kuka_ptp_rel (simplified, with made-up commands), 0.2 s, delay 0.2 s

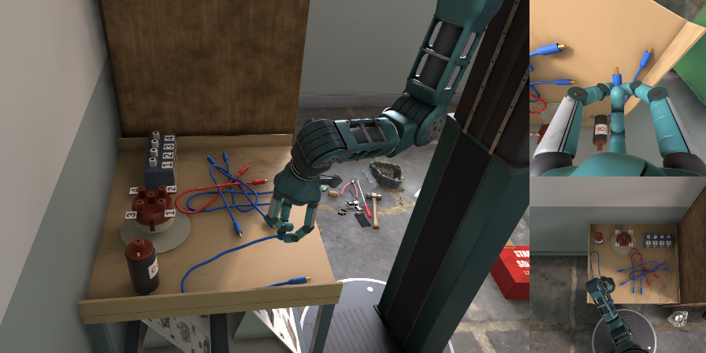R joints -20 5 100 -30 -113 -57, 420 73 88, 24 13 -96, 31 93 20, 8, tips 0 -12 152, 11 6 150, 11 -6 130. Torso joints 845. Base. Camera 659 632 705, -26 -74 -62, -96 29 5

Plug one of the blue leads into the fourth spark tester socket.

PTP_REL {A1 0.97, A2 -2.37, A3 8.50, A4 -3.48, A5 0.75, A6 2.35}
GRIP(13.5)
